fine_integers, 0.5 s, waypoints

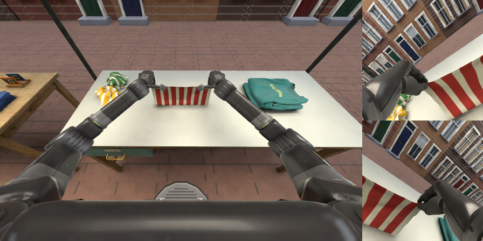R 660 -170 994, 51 0 -86, 86 0 51, 0, tips 14 40 125, 21 52 126, 2 49 126, -12 47 122, -28 49 109. L 662 166 994, 51 0 -86, -86 0 -51, 0, tips 15 -39 125, 20 -52 126, 5 -49 125, -12 -47 122, -28 -49 109. Base. Head 0 54. Camera 68 0 1446, 58 0 -81, 0 -100 0
66033,-17037,99357,19217,19123,5292,0,1446,4011,12499,2092,5215,12602,176,4868,12590,-1235,4692,12185,-2807,4918,10938,66208,16566,99432,-19118,19211,-5296,0,1497,-3916,12473,2043,-5151,12596,451,-4935,12486,-1220,-4659,12204,-2797,-4917,10939,0,0,0,10,9418

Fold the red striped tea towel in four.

61273,-17061,95259,19099,19000,5450,0,1889,7346,10856,1933,3345,11759,440,3900,12079,-1235,4696,12189,-2794,4993,10937,61477,16615,95305,-18986,19088,-5453,0,1937,-7180,10896,1941,-3180,11749,476,-4239,12116,-1220,-4652,12204,-2780,-4941,10937,-2,2,0,-8,9413
